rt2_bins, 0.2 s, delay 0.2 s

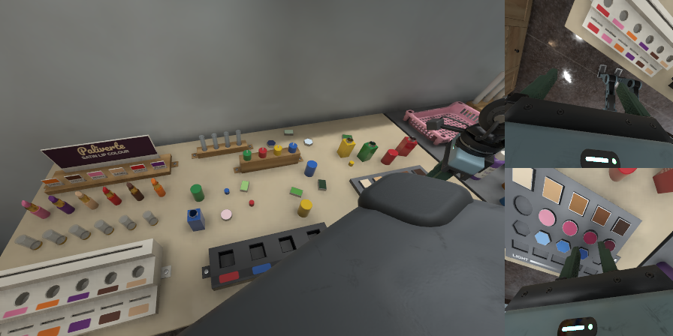R 200 -612 845, 1 1 -100, 33 -94 0, 33. L 335 369 978, 0 0 -100, 0 -100 0, 110. Base. Head -32 50. Camera 195 -41 1260, 55 -34 -77, -53 -85 0

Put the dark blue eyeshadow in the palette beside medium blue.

0 128 128 126 128 128 128 178 128 128 128 128 128 128 0 128 128 128 128 128
